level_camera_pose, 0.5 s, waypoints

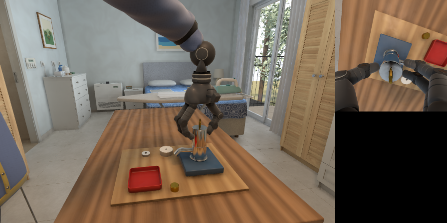R 108 247 564, 0 100 0, -93 0 -37, 58, tips 0 -40 166, 15 40 168, -15 40 167. Base. Camera 1197, 0 28 96, 100 1 0
R527562391500600500407500463058t500500500i500500500m500500500 B500500500

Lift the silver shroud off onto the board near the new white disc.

R527562391500600500407500463046t500508496i500499500m500499500 B500501500
